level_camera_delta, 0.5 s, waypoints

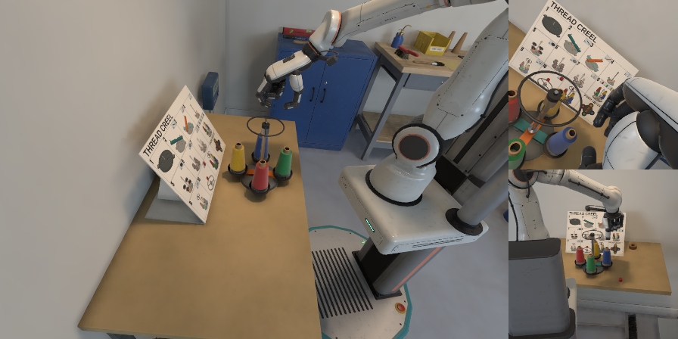R 113 416 796, 0 100 0, -100 0 3, 21, tips 24 37 155, 24 96 157, 9 62 105, -14 57 94, -30 55 85. Base. Camera 666, 5 66 75, 100 -8 0

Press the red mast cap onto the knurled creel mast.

R500500499500499500520t500483517i501522519m498504529r500500500l500500500 B500500500
